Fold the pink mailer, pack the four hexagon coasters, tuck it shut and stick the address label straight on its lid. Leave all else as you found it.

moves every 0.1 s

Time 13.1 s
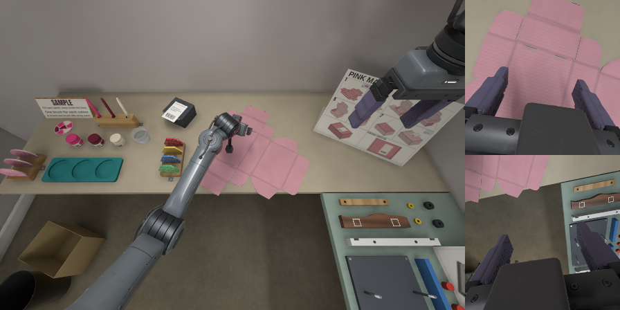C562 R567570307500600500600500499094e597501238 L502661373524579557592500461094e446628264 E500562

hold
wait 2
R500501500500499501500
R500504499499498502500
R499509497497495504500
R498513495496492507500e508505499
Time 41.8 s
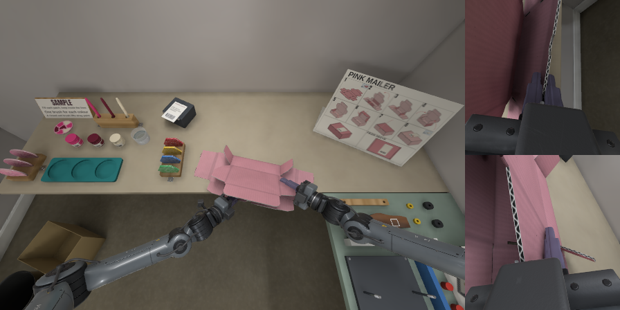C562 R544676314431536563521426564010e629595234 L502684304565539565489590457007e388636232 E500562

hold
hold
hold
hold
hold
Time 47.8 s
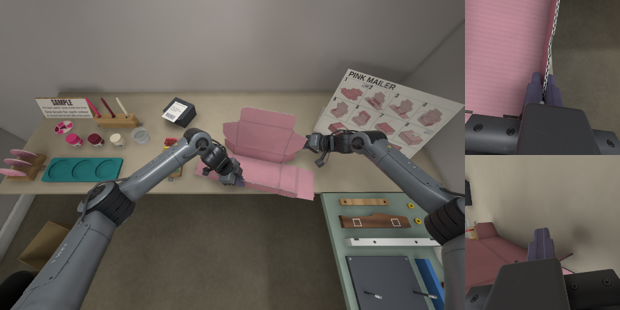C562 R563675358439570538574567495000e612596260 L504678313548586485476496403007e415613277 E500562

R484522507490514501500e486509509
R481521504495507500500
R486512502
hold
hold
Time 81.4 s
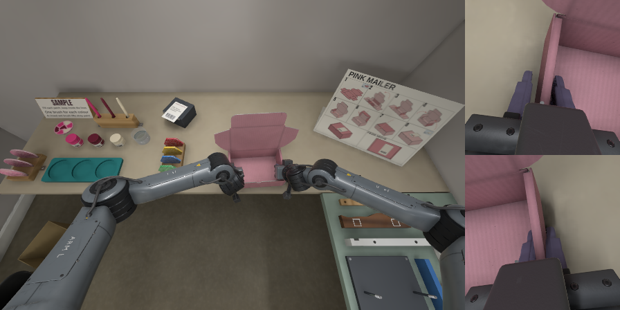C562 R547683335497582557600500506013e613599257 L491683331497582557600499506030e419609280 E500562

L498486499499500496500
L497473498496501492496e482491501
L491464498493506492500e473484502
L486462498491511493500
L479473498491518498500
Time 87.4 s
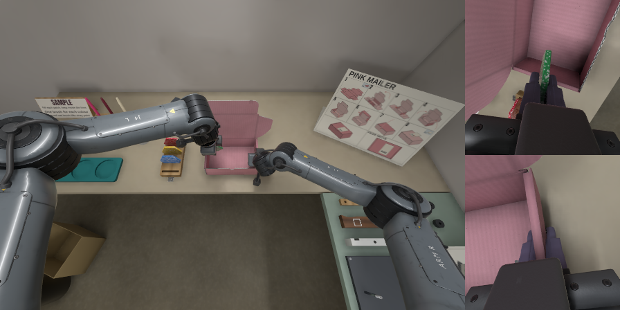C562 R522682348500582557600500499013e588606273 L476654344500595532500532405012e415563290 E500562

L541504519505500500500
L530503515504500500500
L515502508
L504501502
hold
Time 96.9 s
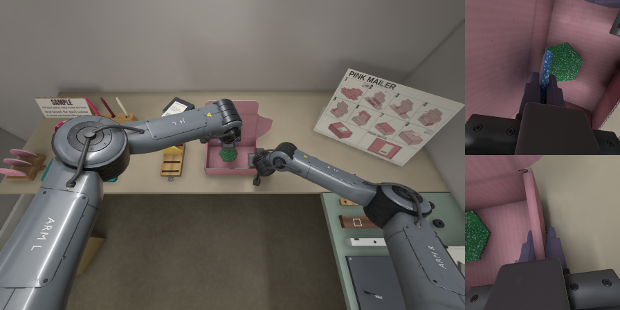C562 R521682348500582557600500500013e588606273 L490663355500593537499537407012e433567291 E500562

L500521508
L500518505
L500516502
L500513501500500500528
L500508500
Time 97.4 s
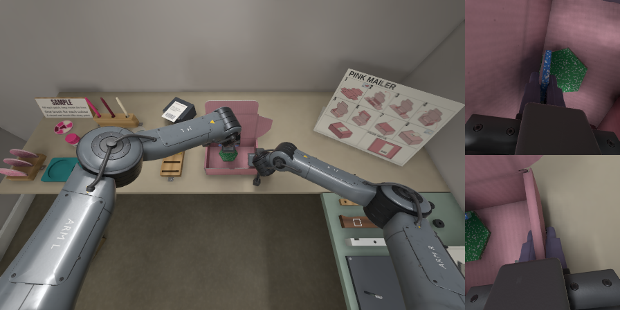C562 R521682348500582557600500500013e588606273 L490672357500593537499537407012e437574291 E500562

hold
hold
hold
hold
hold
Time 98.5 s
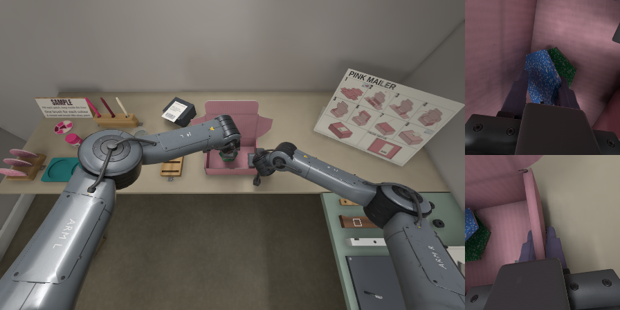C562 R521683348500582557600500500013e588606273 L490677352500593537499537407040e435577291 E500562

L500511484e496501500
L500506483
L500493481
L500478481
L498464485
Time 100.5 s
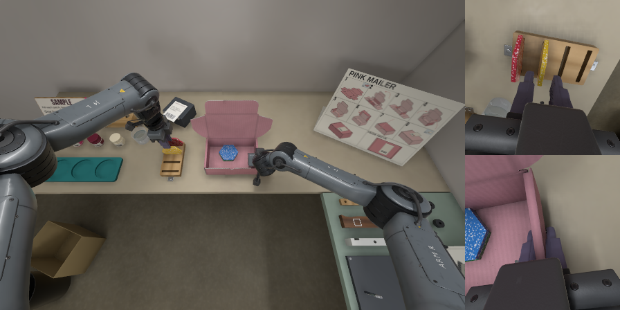C562 R521682348500582557600500500013e588606273 L426660352500600500499500400026e403563286 E500562

hold
hold
L501509500
L501518500
L500522500
L500521501
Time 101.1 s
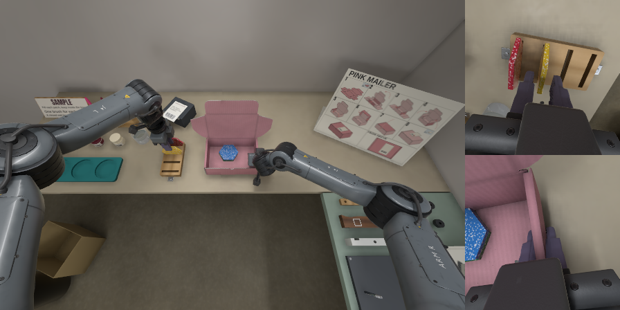C562 R521682348500582557600500500013e588606273 L426666352500600500499500400026e404567287 E500562

L501521500
L500519500500500500474
L500511501
L500503500
hold
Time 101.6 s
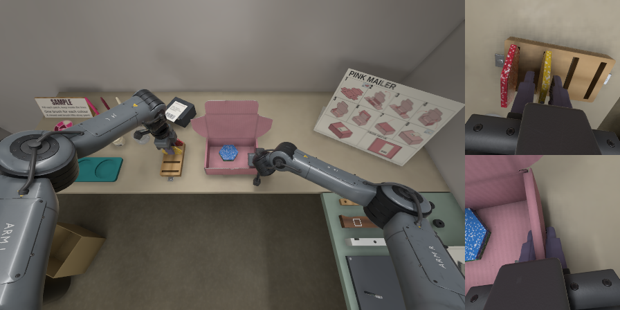C562 R521682348500582557600500500013e588606273 L426674352500600500499500400018e406572288 E500562

hold
hold
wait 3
L500498500
L500494500
L500484500
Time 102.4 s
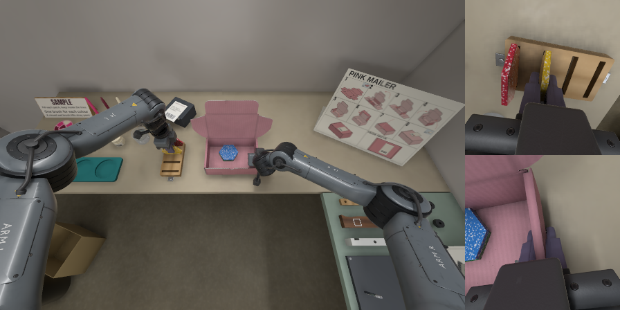C562 R521682348500582557600500500013e588606273 L426673352500600500499500400012e406571287 E500562

L500473500
L500462500501500500500
L504456498502500500500e487470494
L517462491506500500500
L532474485510500500500
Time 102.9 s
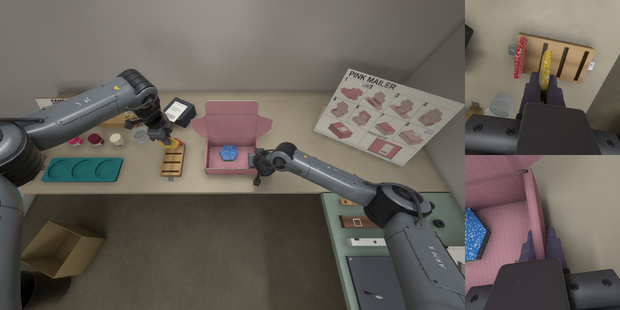C562 R521682348500582557600500500013e588606273 L427655351500600503499503400012e398559284 E500562

L544488484513500500500
L551499489513500500500
L555504495511500499500e516503508
L556505501509500499500e529504513
L556506506507500500500e539506515
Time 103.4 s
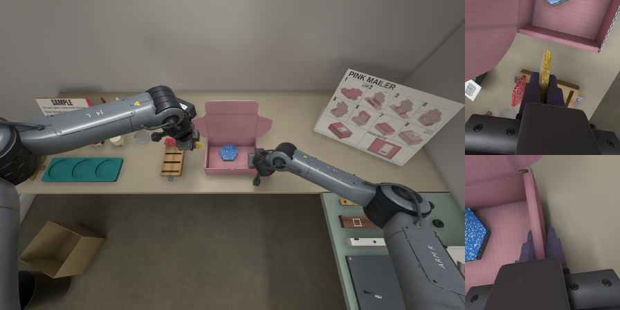C562 R521683348500582557600500500013e588606273 L457652345500596527499527404012e402559286 E500562

L555506508506500500500e543508514
L554506509505500500500e545506511
L552506509505500500500
L544504508504500500500
L533503505503500500500
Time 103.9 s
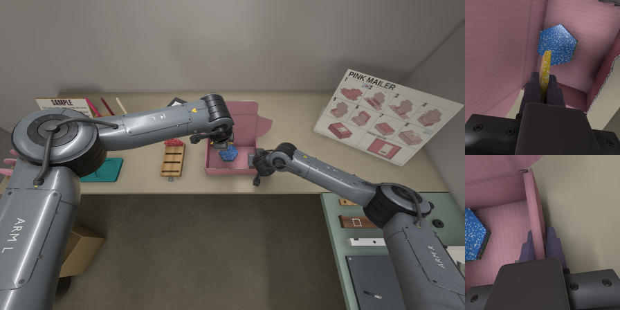C562 R521683348500582557600500500013e588606273 L486655350500593536500536407012e426563291 E500562

L517501503
L505500501
hold
hold
L499511508
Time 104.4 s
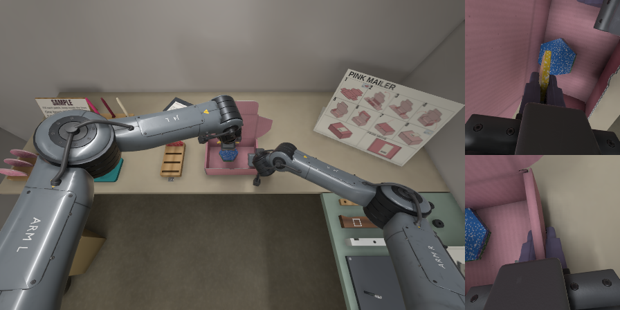C562 R521683348500582557600500500013e588606273 L490656350500593537500537407012e430564291 E500562

L499521515
L500525514
L500523511
L500521506
L500517502501500500528
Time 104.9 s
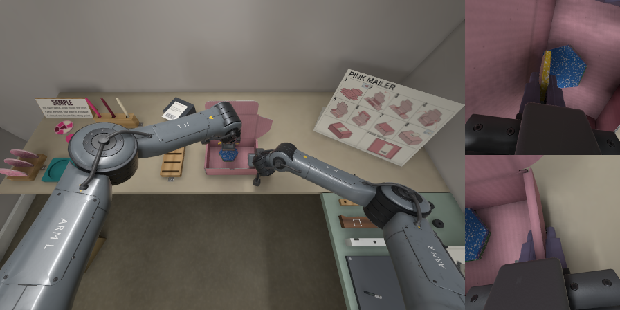C562 R521683348500582557600500500013e588606273 L490668357500593537499537407012e436573291 E500562

L500509500
hold
L500500500
L500500500
hold
hold
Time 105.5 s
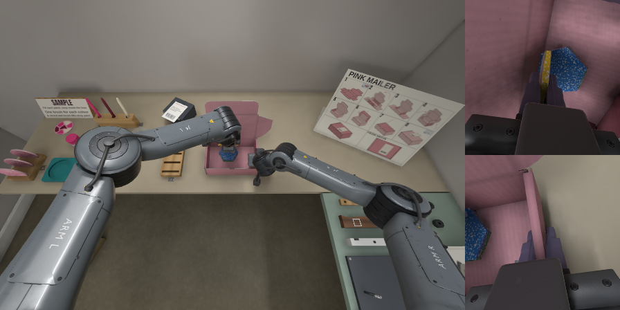C562 R521683348500582557600500500013e588606273 L490671357500593538500538407012e436574291 E500562

hold
hold
hold
L500501499
L500506495
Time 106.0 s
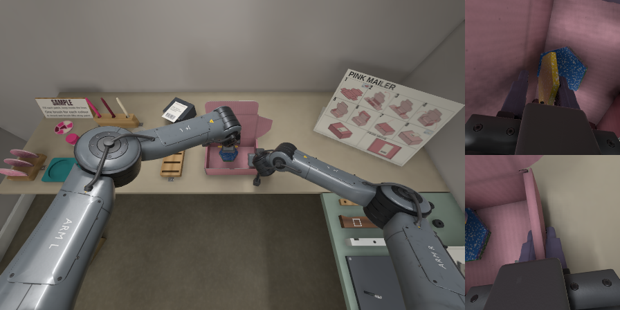C562 R521683348500582557600500500013e588606273 L490671356500593538500538407040e436574291 E500562

L500512490
L500514487e497504500
L500513486e497503500
L500510485
L500507484
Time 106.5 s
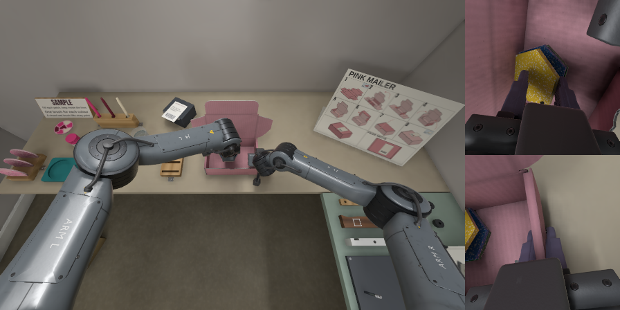C562 R521683348500582557600500500013e588606273 L490677349500593538500538407040e434576291 E500562

L500497482
L500485481
L499470484
L496460488499500500486e486473501
L482462493496500500500e478473499
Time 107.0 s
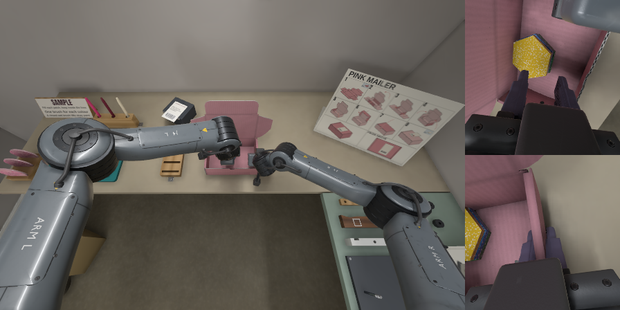C562 R521683348500582557600500500013e588606273 L489665340500593538500538407040e427569291 E500562

L465470496492500500500e467477496
L452482499489500500500
L446491501488500500500
L444496502488500500500
L444496503489500500500
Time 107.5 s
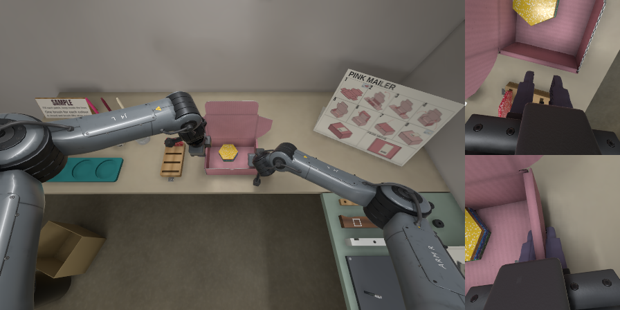C562 R521683348500582557600500500013e588606273 L460656340500598517499517402026e407562288 E500562

L445496505489500500500e478494492
L446496509489500500500e485495494
L450497518491500500500e498498499
L453500527493500500500
L463502536496500500500
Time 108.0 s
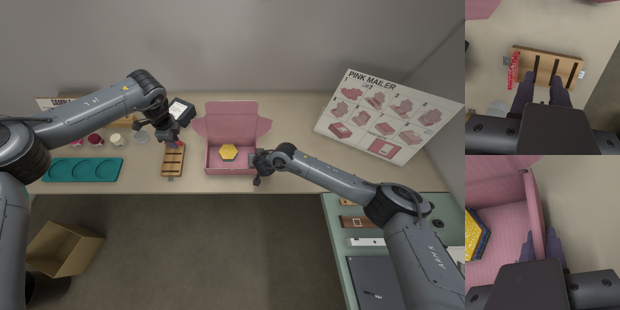C562 R521683348500582557600500500013e588606273 L433655351501600500499500400026e402560286 E500562

L472505540e543510514
Re500500500 L483511533e543516512
L491517521
L496515508
hold
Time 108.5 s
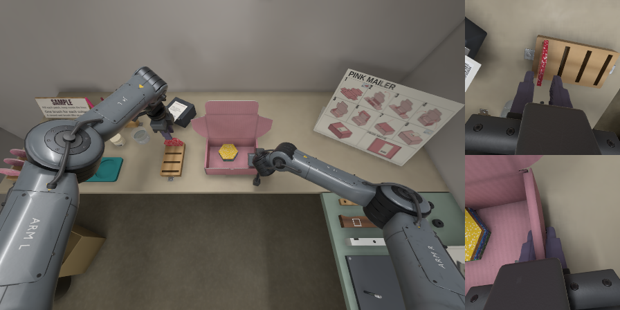C562 R522683348500582557600500499013e588606273 L426660363501600500499500400026e420569291 E500562

hold
hold
L500509500
L500517501
L501522500
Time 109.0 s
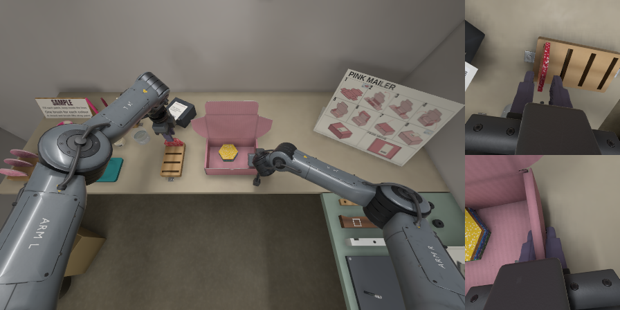C562 R521683348500582557600500500013e588606273 L426665363500600500499500400026e421572291 E500562

L500522500
L500521500
L499518500500500500474
L500511501
hold
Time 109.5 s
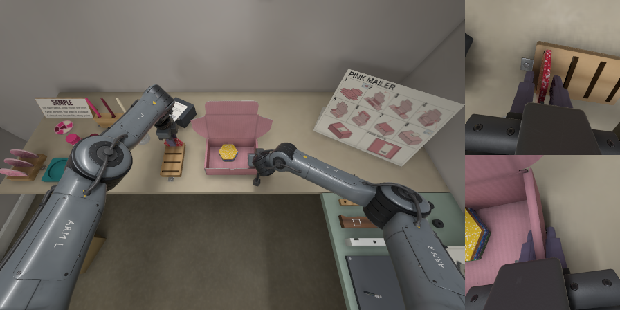C562 R521683348500582557600500500013e588606273 L426674363501600500499500400026e426581290 E500562

hold
hold
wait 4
L500498500
L500494500
L500483500
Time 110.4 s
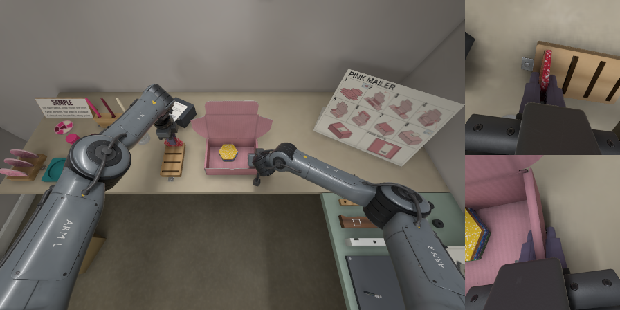C562 R521683348500582557600500500013e588606273 L426673363500600500499500400012e426580290 E500562

L500470499
L500457498
L502455494501500500500
L507468486504500500500
L512482479506500500500
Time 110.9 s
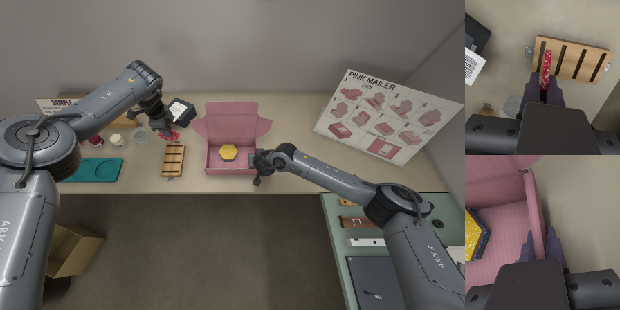C562 R521683348500582557600500500013e588606273 L427654360500600504499504400012e410563289 E500562

L515489476508500500500
L524493475509501500500e462497484
L537499472511501500500e474502488
L550504477511500500500
L557506488509500499500
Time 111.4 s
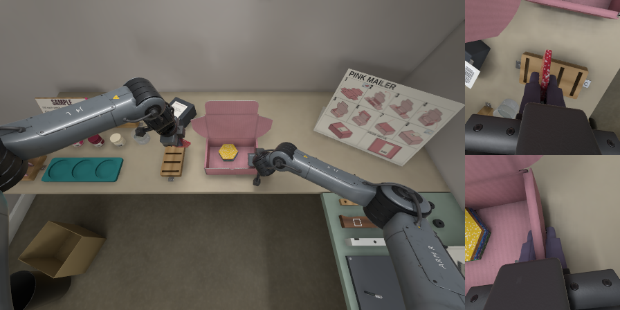C562 R521683348500582557600500499013e588606273 L444651347499597523499523403012e394560283 E500562

L560506499507500499500
L560506505506500500500
L560506508505500500500e548504515
L560505509505500500500
L553505509505501500500
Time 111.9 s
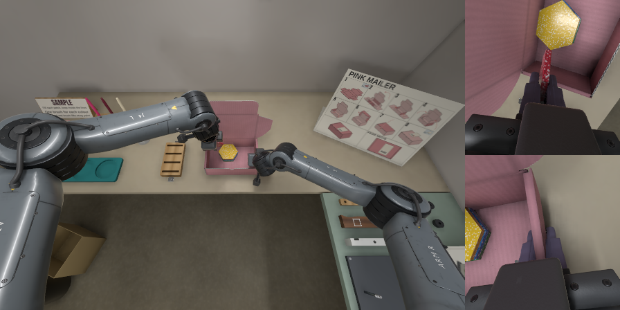C562 R521683348500582557600500500013e588606273 L477654349500594534500534406012e418564290 E500562

L543505506504501500500
L527502504
L512500502
hold
hold
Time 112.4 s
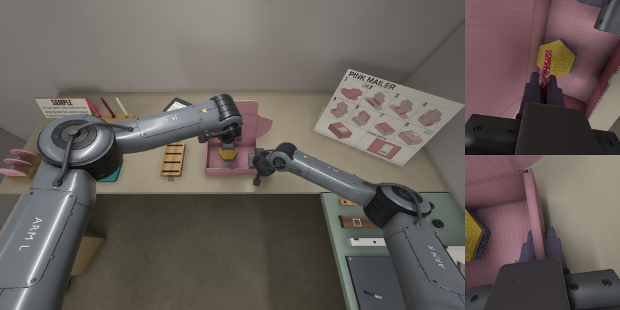C562 R522683348500582557600500500013e588606273 L490655351500593537499537407012e429566291 E500562

hold
hold
L500507507501500500500
L500514514
L500517513
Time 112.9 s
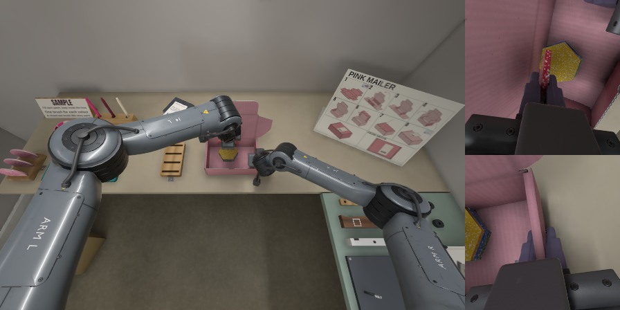C562 R521683348500582557600500500013e588606273 L490659354500593538499538407012e431569291 E500562

R500500500501500500517 L500517509
L500517504
L500514502500500500528
L500508500
hold
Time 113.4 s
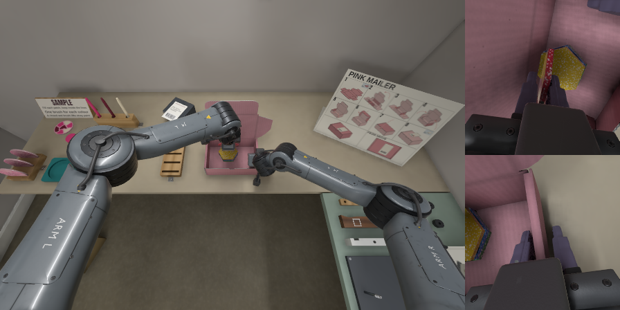C562 R521683348500582557600500500030e588606273 L490667356500593538499538407026e434574291 E500562

R500501500
L500500500
hold
R500499499 L500502499
R500490492 L500508496
R500478485 L500514492
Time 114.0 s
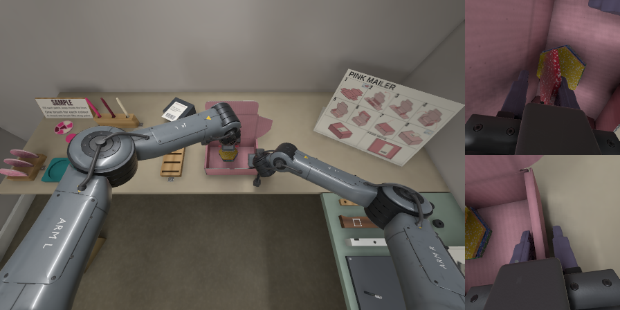C562 R521682347500582557600500500030e589606272 L490667356500593538499538407040e434575291 E500562

R501466481499496498500 L500516489e499505500
R503460480498491496514 L500515489
R505462488497484494500 L500512487
R507468496496478493500e513475503 L500509483
R507474502495476492500e511474504 L500499481
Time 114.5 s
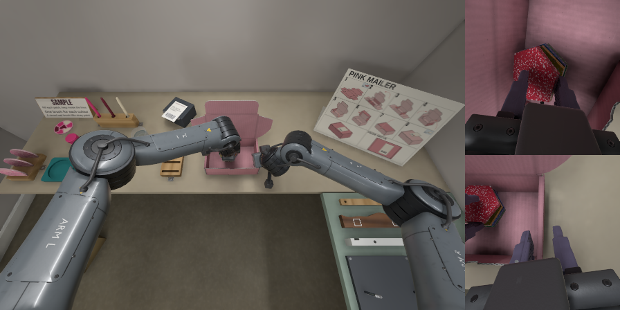C562 R523662338494584553597493523031e597598272 L490675348500593538499538407040e431577291 E500562

R507478505495476491500 L500488481
R506481506495476492500 L499471484
R507481506495475492500 L496458488499500500504
R507481506495475492500 L486456494497500499500
R507481506495476492500e499473508 L474460500495500498500
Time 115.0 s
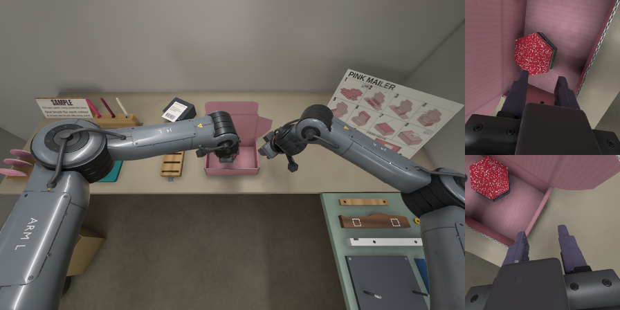C562 R527652341486590541577484562044e599587274 L489662340501593537499537407040e422568291 E500562

R507481506495476492500e496467510 L465466505493500497500
R508481507495476491500e495463509 L462470508492501497500
R507482507495476492500e490462510 L461472508491501497500
R507481509496475492500e487461509 L461473509491501497500e485492496
R507481513496475492500e480462510 L463474514492501497500e482484492
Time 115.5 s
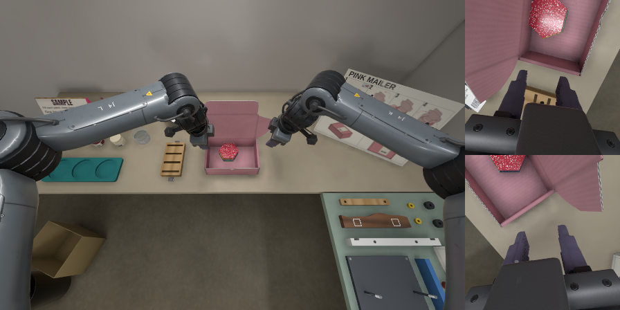C562 R531640345485596524532482593044e595567280 L467642344506597522500522402044e405559287 E500562

R506482518495477492500e471463512 L467476520494501496500e492477494
R501485529496482493500e458468514 L476481532495500498500e512482501
R496489539498487495500e447480516 L489489541497500499500e533492509
R494494539499493497500 L499496540
R493498532 L502499533500500500500
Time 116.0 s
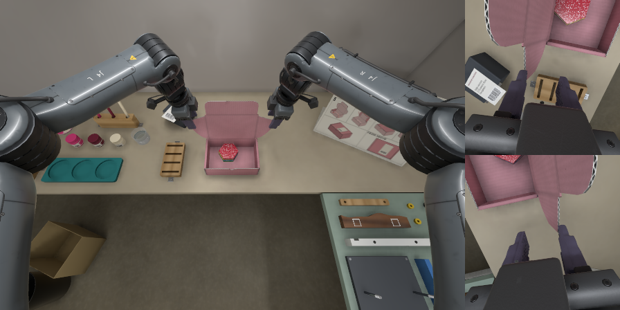C562 R532633360489598514501486599044e571554287 L456633360511598514499514401044e414553288 E500562

R495501517 L503501518
L502501506
R501501501
hold
hold
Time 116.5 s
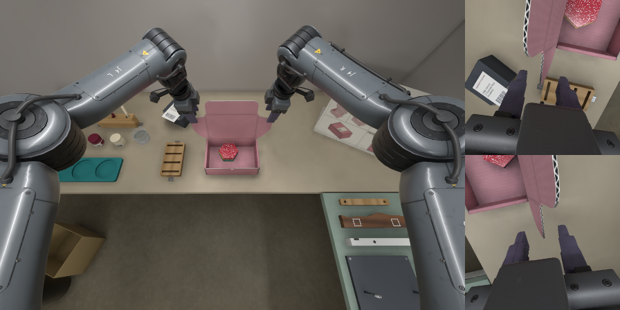C562 R530633366490599514501486599044e564555289 L457634367511598514499514401044e421554290 E500562

R499511501 L501510501500498500500
R498521502500501500500 L502520502500497500500
R497525502500502501500 L503524501500496500500
R497522502500502501460 L502522501500496499460
R499513496500501500460 L502513495500498499460
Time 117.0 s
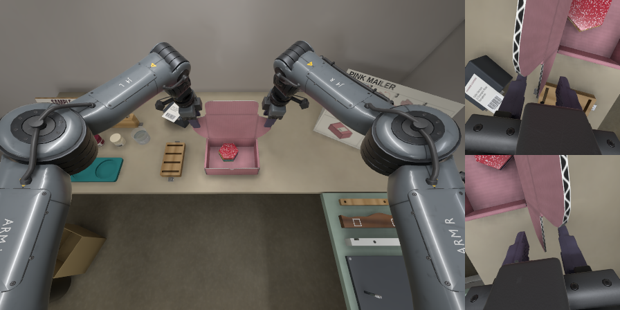C562 R529642367489598514503486599044e562561289 L458642367510598514504514401044e422560291 E500562

R500503488501500500460 L500504488500499500460
R501500485 L500499485
R500501486 L500501485500500500460
R499500491499500500500 L500501491
R500500496499502500500 L500502496500499500500
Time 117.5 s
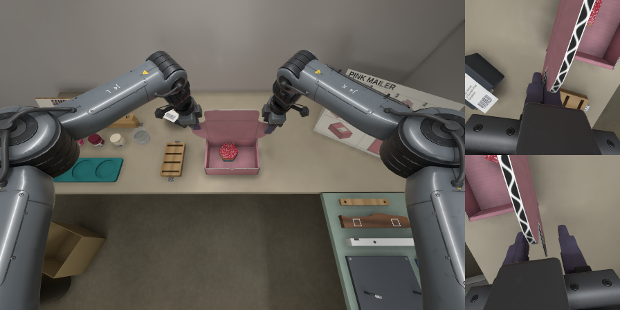C562 R529644361490598514503486599039e571561288 L458644361511598515506514401004e414559289 E500562

R499501496500511502461 L501502496500489498500
R499502493501521503500 L501502493501478497500
R499502491501526504500 L503503492502474496500
R498502492501527504500e513504497 L503503493501474496500e489504497
R497502494501527504500e510503497 L504503494501474495500
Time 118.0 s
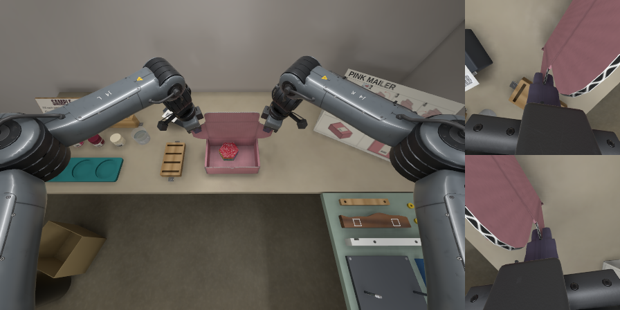C562 R528644357490598520540486591002e578563286 L459644357509598520541514410002e408561288 E500562

R496502495501527504500 L505503495501473495500
R495502495501527504500 L506503496501473495500
R494501496501527505500 L506503497501473495500
R493502498501527505500 L507503498501473495500
R493501499501527505500 L507503499501474495500e504505502
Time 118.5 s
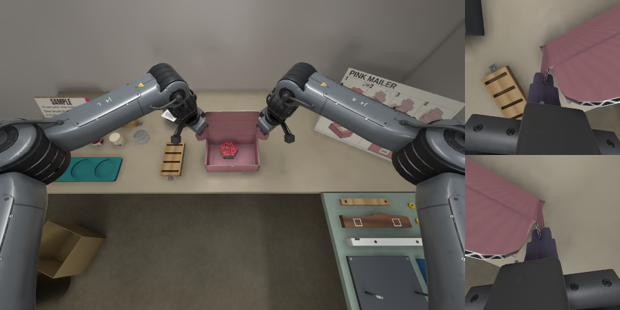C562 R525644355494596526581489558002e580566286 L462644355506596526581511443002e406565288 E500562

R493501500501527505500 L508503501501474495500e507504503
R492501502501527505500 L509503503501474495500e510505503
R492502502501526506500 L509502503501474495500
R492501503501526505500e487497504 L509503504501474494500
R491502506503526506500e488498503 L509504506504475494500
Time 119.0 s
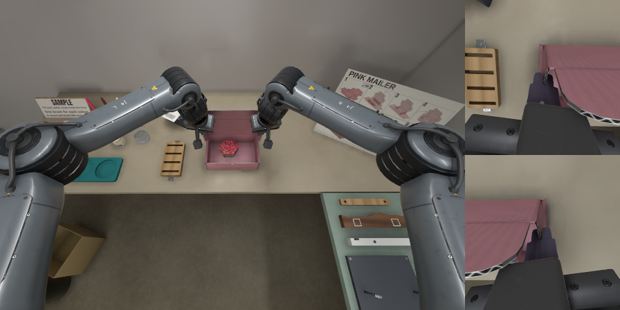C562 R521646356499595530599498511002e575568287 L467646356501595530599502490002e411569289 E500562

R492504506506524506500e495505501 L508506505507477494500
R495510501514515504500e511512497 L506511502515486496500
R499514498522506502500e526519492 L503516499523495498500
R500518495525500500500 L501520496526501500500
R500520496526497499500 L500522496526504501500
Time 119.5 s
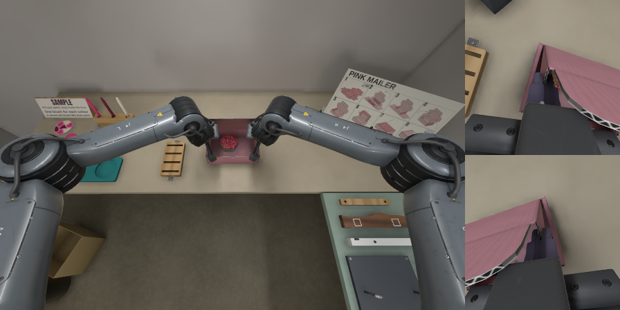C562 R519650357502584555599506487002e582575285 L469650358498583555599494512002e404576287 E500562

R501521495525496497500 L500523495525505503500e482513492
R501521492524495496500 L500523491523505504500e493504496
R500521491522495495500 L500523491522505505500e505495504
R501520492521496494500 L500522491520505505500e522490510
R501512495513497496500 L499514494512503504500e522492509
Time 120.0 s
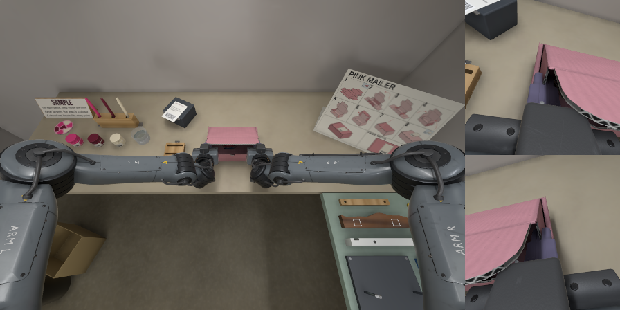C562 R520663353502545589600502497002e583577285 L468663354500545590600498501002e404576287 E500562

R501504499504498498500
R500500501 L500502500499501501500
hold
hold
L500500500500500500500
hold
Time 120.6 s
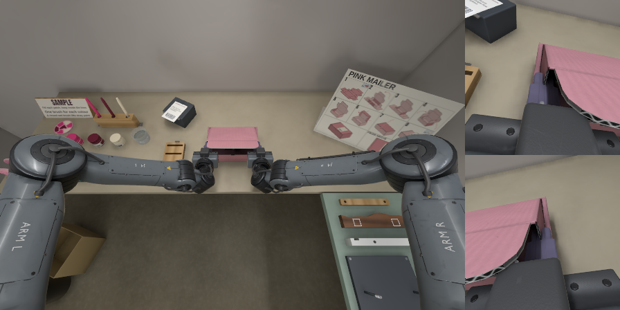C562 R520664353501542591600500499002e580575286 L468664353501541591600499500002e407576288 E500562

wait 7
R500500500500500500514 L500500500500500500514
hold
hold
hold
hold
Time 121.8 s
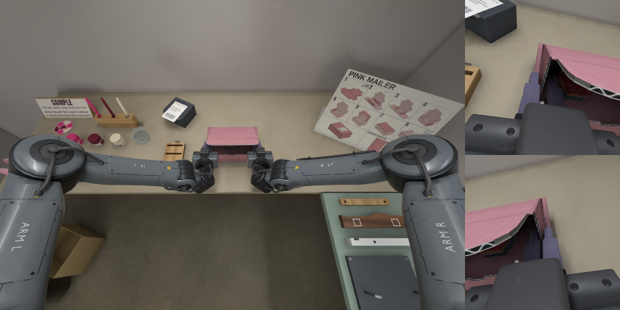C562 R520664353501542591600500499014e580575286 L468664353501542591600500499016e407576287 E500562

hold
hold
hold
R500497496498497499500 L499497495499501500484
R500491486495490498500e520485494 L498491485497501499500
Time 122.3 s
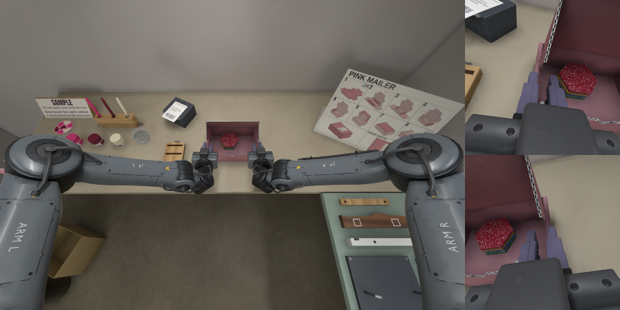C562 R520663352499543590600499501016e581574285 L468663352501542591600500499016e406575287 E500562

R504487483491484496500e534479488 L494487482492502495500e467494488
R512485489489480495500e543477481 L488489487485505490500e448497477
R516483497488478495500e548479475 L483491494480507487500e447494473
R520483500488477495500e546483472 L484492498479507486500e459489476
R521482501490476495500e539490472 L489495501479507485500e472489480
